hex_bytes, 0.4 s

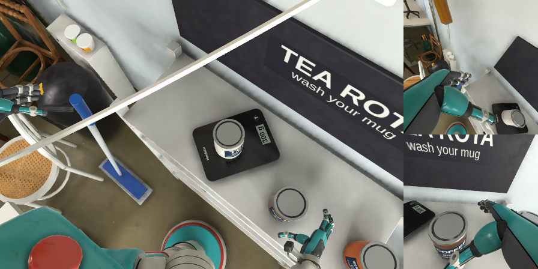R 161 695 29, -30 70 65, 90 0 43, 63, tips 10 -25 70, 13 88 70, 2 88 71, -9 88 68, -21 83 54. L -302 409 207, 78 55 29, 54 -38 -75, 63, tips 10 8 81, 14 -69 82, 3 -70 83, -8 -70 80, -19 -69 68. Camera 839, -8 94 32, 100 8 0

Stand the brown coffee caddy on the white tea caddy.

80B8228168008008000008008008008008008008008008008008008008008008007FE8007FC800800800000800800800800800800800800800800800800800800800
